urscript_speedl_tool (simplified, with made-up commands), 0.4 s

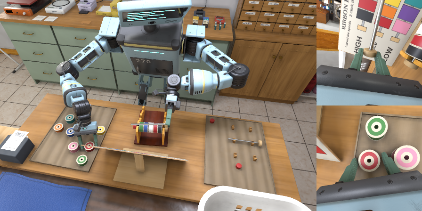R -361 926 585, 8 87 -49, -99 0 -17, 62. L 42 750 590, -16 40 -90, 0 91 41, 30. Base. Camera 955, 0 73 68, 100 0 0

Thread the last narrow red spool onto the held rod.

right: speedl(in_tool([-0.001, 0.001, 0.001, 0.00, 0.00, 0.00]), a=5)
right: rq_move(204)
left: speedl(in_tool([0.000, 0.000, 0.000, 0.00, 0.00, 0.00]), a=5)
left: rq_move(255)
set_base([0.000, 0.000, 0.000])
